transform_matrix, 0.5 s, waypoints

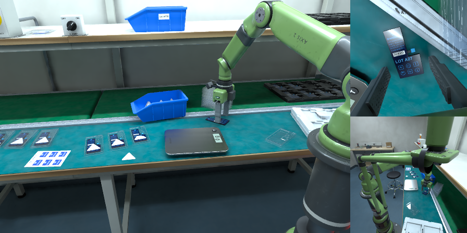R 446 -251 21, 0 0 -100, 6 -100 0, 70. Camera 23 581 490, 57 -69 -45, -78 -63 -2
matrix: 0.998 0.061 0.001 0.446 0.061 -0.998 0.000 -0.251 0.001 0.000 -1.000 0.021; gripper: 0.070

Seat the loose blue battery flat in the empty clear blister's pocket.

matrix: 0.998 0.061 0.002 0.447 0.061 -0.998 0.000 -0.250 0.002 0.000 -1.000 0.004
